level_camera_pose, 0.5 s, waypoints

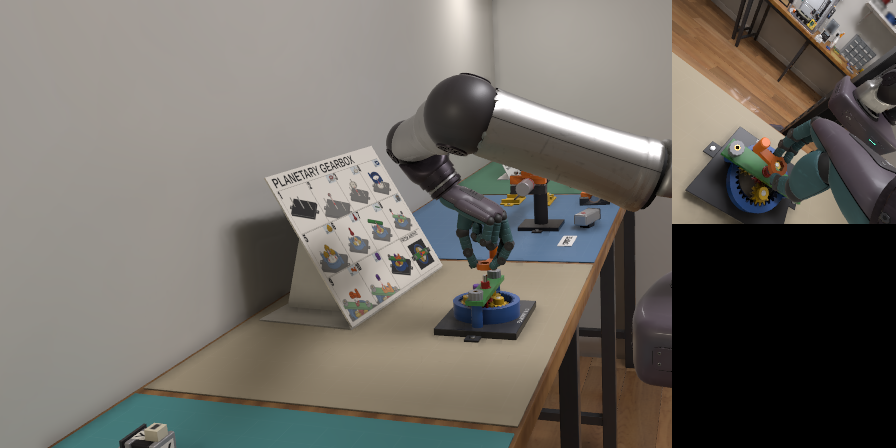R 225 360 1379, 2 100 2, 94 -1 -35, 20, tips 15 26 125, 24 62 126, 6 61 125, -10 43 56, -22 42 50. Camera 467, -2 20 98, 100 8 0
R556590595502600502594499465020t500500500i500500500m500500500r500500500l500500500

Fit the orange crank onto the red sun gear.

R556593595503600502594498465006t501514497i499494498m500494497
